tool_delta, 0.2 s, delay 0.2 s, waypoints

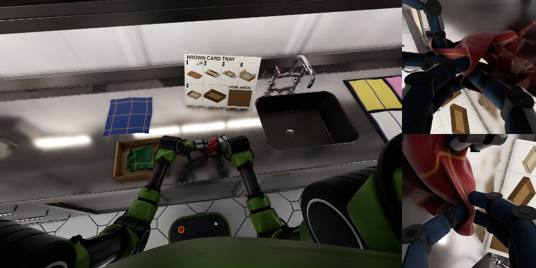R 97 829 411, -28 65 71, -27 -76 59, 0, tips 0 -7 144, 12 8 146, -12 7 145. L 22 840 396, 81 48 34, -52 86 1, 0, tips 0 6 147, 12 -6 148, -12 -7 147. Base. Camera 928, 0 88 48, 100 0 0

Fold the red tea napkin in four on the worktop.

R490543497501502498500t500503499i500497499m500497499 L462468489504499509500t500488494i500511495m500508497 B500500500
